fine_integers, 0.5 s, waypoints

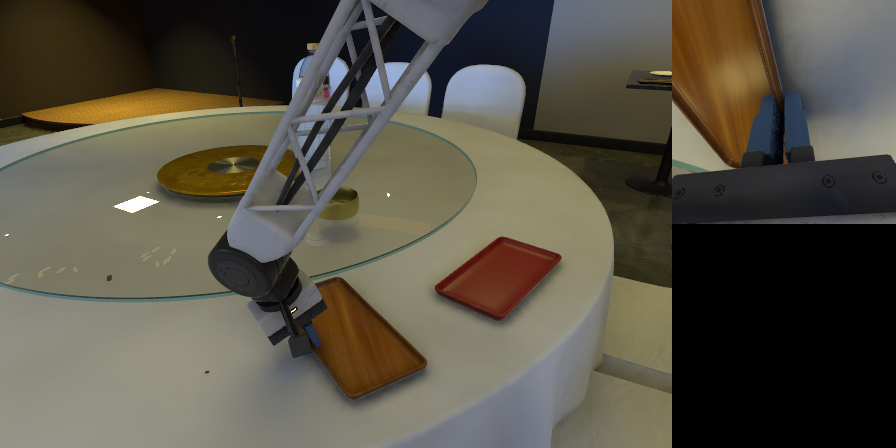R 705 405 20, 10 -34 -93, -25 90 -36, 6. Camera 143 469 490, 88 -18 -44, -21 -98 -3
70524,40473,2006,-4175,30114,-5584,638

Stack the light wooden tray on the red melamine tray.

66902,32775,4875,-5165,29803,-5489,0
